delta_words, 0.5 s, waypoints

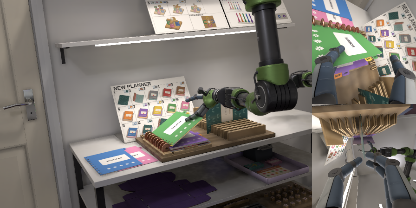R 522 349 1708, -86 21 -46, 47 -2 -88, 7, tips 0 -13 145, 12 12 146, -12 11 146. L 123 359 1497, -79 51 35, 3 -53 85, 113, tips 0 73 146, 12 -54 151, -12 -60 149. Base. Camera 1295, -2 21 98, 100 8 0

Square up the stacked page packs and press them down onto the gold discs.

R right 4 away 1 tipaway 0 close 1t500501500i500499500m500500500 L left 7 up 6 away 2 tipaway 3 cw 3 tipright 3 open 8t500501500i500478494m500503502 B500499500
